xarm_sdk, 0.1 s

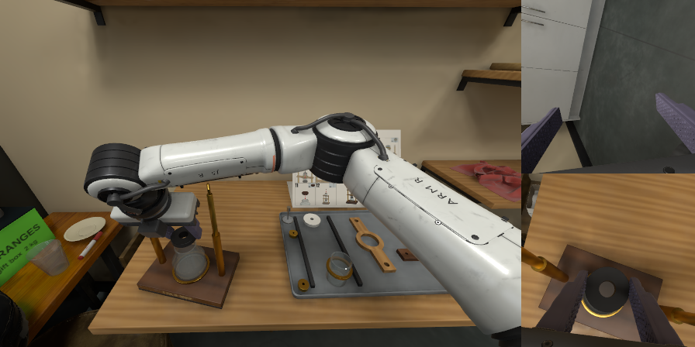R 535 -11 1025, 42 -18 -89, -41 -91 0, 55. L -319 -28 602, -19 -84 -50, -20 54 -82, 128. Base. Head -24 30. Camera 153 -37 1381, 79 -36 -50, -41 -91 0
right.set_servo_cartesian([535.2, -11.2, 1025.4, -179.8, -27.2, -24.0])
right.set_gripper_position(368)
left.set_servo_cartesian([-319.1, -27.9, 601.7, -121.6, -15.9, 176.6])
left.set_gripper_position(850)
base.move(0.0, 0.0, 0.0)
head.move(-24.3, 29.8)

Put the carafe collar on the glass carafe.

right.set_servo_cartesian([534.8, -10.9, 1023.7, -180.1, -26.9, -23.8])
right.set_gripper_position(302)
left.set_servo_cartesian([-319.1, -27.8, 601.6, -121.6, -15.9, 176.6])
head.move(-24.2, 29.9)
